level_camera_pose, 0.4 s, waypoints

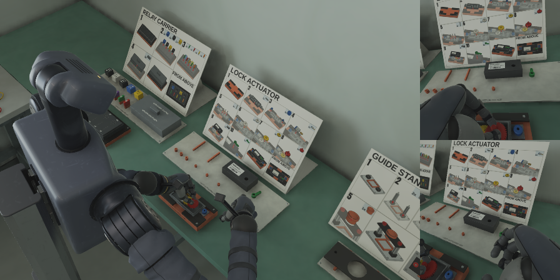R 49 1265 872, -46 81 36, 61 0 79, 15, tips 17 26 106, 17 68 108, 6 43 74, -10 40 66, -22 39 59. L -68 1307 947, 41 90 -15, -39 3 -92, 0, tips 16 -37 124, 16 -57 125, 6 -45 63, -10 -43 56, -22 -41 51. Camera 1388, 0 73 68, 100 1 0
R512816468454581536561500579015t500500500i500500500m500500500r500500500l500500500 L483827487541590485461503408000t500500500i500500500m500500500r500500500l500500500

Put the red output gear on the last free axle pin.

R512816468453581535560500580015 L483827487542590485460503408001t501491497i501508497l501501501
